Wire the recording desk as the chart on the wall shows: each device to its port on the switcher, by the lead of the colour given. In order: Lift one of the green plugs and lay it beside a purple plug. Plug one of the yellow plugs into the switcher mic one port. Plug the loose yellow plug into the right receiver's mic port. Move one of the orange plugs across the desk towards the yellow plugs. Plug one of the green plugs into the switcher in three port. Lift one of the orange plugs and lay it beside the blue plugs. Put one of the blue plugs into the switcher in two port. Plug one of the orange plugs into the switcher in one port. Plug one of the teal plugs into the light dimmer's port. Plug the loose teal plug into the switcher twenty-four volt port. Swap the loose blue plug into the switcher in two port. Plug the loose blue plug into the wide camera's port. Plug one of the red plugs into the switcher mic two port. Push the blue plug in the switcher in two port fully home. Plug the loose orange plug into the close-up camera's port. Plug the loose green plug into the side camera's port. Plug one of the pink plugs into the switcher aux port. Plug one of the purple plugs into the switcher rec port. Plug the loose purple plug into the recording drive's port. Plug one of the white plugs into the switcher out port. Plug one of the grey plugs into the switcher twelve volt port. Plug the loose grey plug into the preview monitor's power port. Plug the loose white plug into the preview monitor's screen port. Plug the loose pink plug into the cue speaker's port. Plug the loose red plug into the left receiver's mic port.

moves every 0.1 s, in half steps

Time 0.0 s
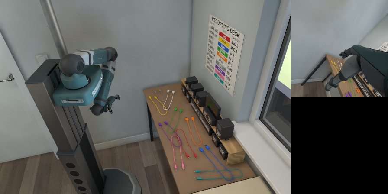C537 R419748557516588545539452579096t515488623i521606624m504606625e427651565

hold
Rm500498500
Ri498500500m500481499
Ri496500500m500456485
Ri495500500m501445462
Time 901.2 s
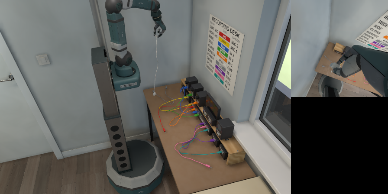C537 R505659653452586517587548503006t516533624i515563626m507545563e445582577

R503438488486478509500t501515495i502484495
R504436484486474509500t502517494i503483494
R503438480483470510500t502518494i503482494
R505444481485468513500
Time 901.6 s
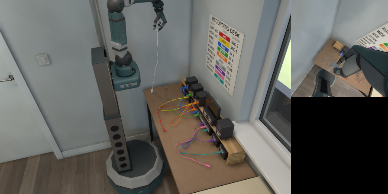C537 R505646649445584498583555513006t516533624i515563626m507545563e448582579

R505448479485468513500
R506452475487468513500
R505456468489466512500
R506462464491466512500
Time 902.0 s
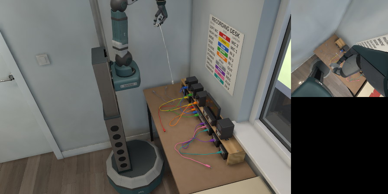C537 R506635643441577477573563526006t516533624i515563626m507545563e452582583

R510466459492466515500t502515495i503484495
R511470453492466515500t502516495i503483494
R513478444497466514500t502517494i503482493
R513484435499466514500
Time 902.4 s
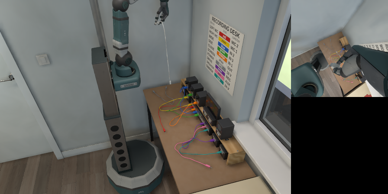C537 R508629632442570459558571540006t516533624i516563625m507545563e454582584

R514488429501466513500
R517492428503468513500
R517498426504472511500
R517500426506474512500
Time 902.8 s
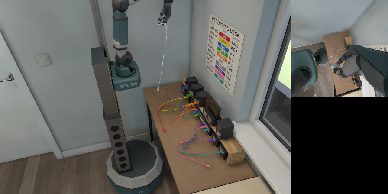C537 R512627615447567448541574553006t516533624i516563625m507545563e454582582

R515500427506480510500
R517500428506486510500
R521502429506492508500
R523504429504496507500
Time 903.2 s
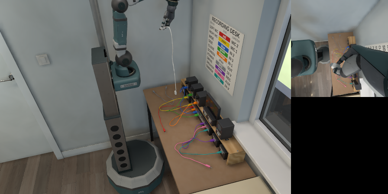C537 R517627598448565445530574560006t516533624i516562625m507545563e454582580

R522506431505502505500
R524506432503508503500
R526508432503512503500
R528510433502516500500
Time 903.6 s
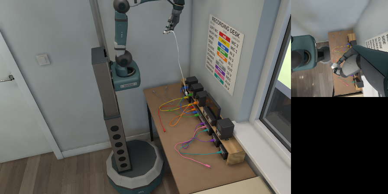C537 R521628582443566450530573562006t516533624i516562625m507545563e457582579

R528510435502520500500
R530510435500524500500
R530512433500524500500
R532514434500524500500
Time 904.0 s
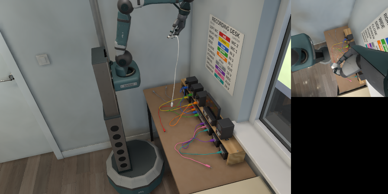C537 R526630569437566459538572558006t516533624i516562625m507545563e463583577

R532514436498524500500
R531514437499522498500
R530520443499518498500
R528526451500516500500
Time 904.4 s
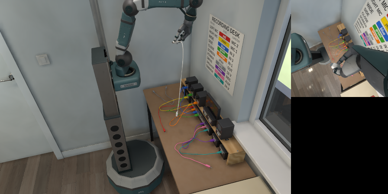C537 R533633553431566471548572550006t516533624i516562625m507545563e471585572

R526534461500512500500
R526540469500508500500
R521542480
R517542490499502498500
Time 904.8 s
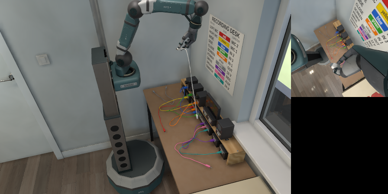C537 R538641545428565475550573547006t516533624i516562625m507545563e477588568

R514544495t503515495i502485495
R513544497t503513496i502487496
R513544499500500500500t502511497i501489497
R513542499t501508498i501493498
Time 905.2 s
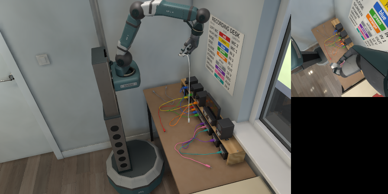C537 R541651545429566476551573546006t517533624i515563625m507545563e480589568

R511538498i501492498
R509534498
R506520499
hold
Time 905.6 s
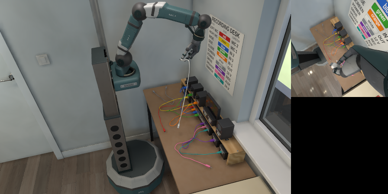C537 R543658544429566475551573546007t517533624i515563626m507545563e483590567

R500500500
hold
hold
hold
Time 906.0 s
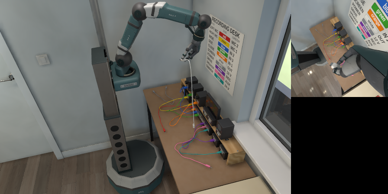C537 R543658544429566475551573546007t517533624i515563626m507545563e483590567

hold
hold
hold
hold
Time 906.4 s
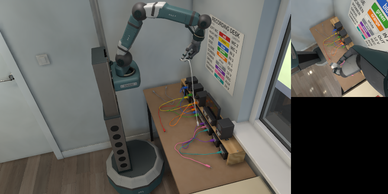C537 R543658544429566475551573546007t517533624i515563626m507545563e483590567

hold
hold
hold
hold
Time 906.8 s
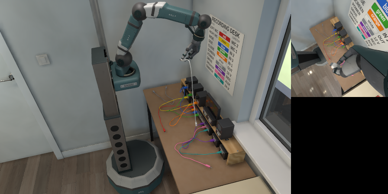C537 R543658544429566475551573546007t517533624i515563626m507545563e483590567

hold
hold
hold
hold
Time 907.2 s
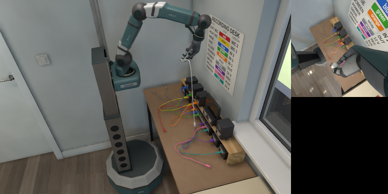C537 R543658544429566475551573546007t517533624i515563626m507545563e483590567

Rt500508498
hold
hold
hold
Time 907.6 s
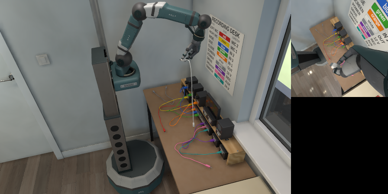C537 R543658544429566475551573546007t516533624i515563626m507545563e483590567

hold
hold
hold
hold
